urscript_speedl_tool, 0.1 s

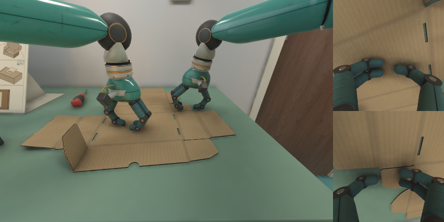R 77 217 433, -16 98 12, -98 -15 -12, 40, tips 0 -29 129, 12 28 131, -12 28 131. L -109 221 316, 0 100 -1, -96 0 29, 20, tips 0 19 127, 12 -18 128, -12 -18 128. Base. Head -7 28. Camera 220, 0 47 88, 100 0 0

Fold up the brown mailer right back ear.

speedl(in_tool([0.004, 0.036, -0.006, 0.00, 0.00, 0.00]), a=5) # right
rq_move(173) # right
set_thumb([0.000, -0.003, 0.011]) # right
set_index([0.000, 0.000, 0.000]) # right
set_middle([0.000, 0.000, 0.000]) # right
speedl(in_tool([-0.007, 0.000, 0.006, 0.00, 0.00, 0.00]), a=5) # left
rq_move(230) # left
set_thumb([0.000, 0.000, 0.000]) # left
set_index([0.000, 0.000, 0.000]) # left
set_middle([0.000, 0.000, 0.000]) # left
set_base([0.000, 0.000, 0.00])
set_head([0.00, 0.00])
